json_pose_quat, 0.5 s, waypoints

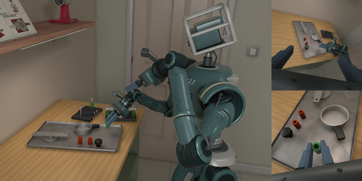R 448 -225 73, 70 21 -68, 29 -96 0, 19. L 357 116 409, 48 -69 -54, -69 -68 26, 110. Base. Camera 542 1145 737, -16 -93 -33, -99 16 4
{"right": {"position": [0.448, -0.225, 0.073], "rotation": [0.057, -0.908, -0.135, -0.393], "gripper": 0.019}, "left": {"position": [0.357, 0.116, 0.409], "rotation": [0.288, 0.832, -0.280, 0.383], "gripper": 0.110}, "base": [0.000, 0.000, 0.000]}

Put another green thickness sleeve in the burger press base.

{"right": {"position": [0.556, -0.366, 0.128], "rotation": [-0.059, -0.906, 0.143, -0.394], "gripper": 0.015}}
